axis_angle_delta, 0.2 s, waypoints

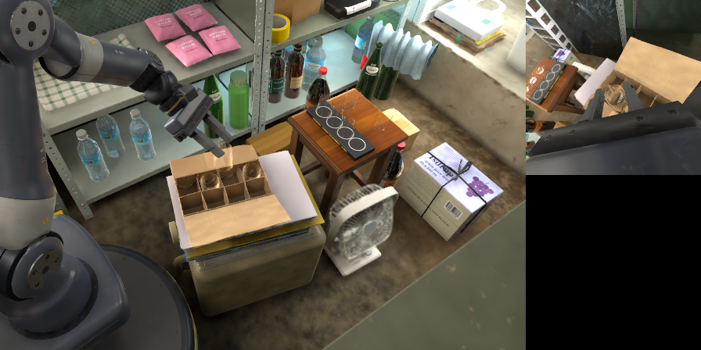R 494 30 620, 35 -69 -64, -89 -46 1, 37. Base. Camera 149 -454 1298, 42 43 -80, 75 -65 5

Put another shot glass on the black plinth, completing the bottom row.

position: 5.9 -2.0 -0.6; rotation: -0.03 -0.09 1.00 4.9; gripper: 3.3
base: 0.0 0.0 0.0
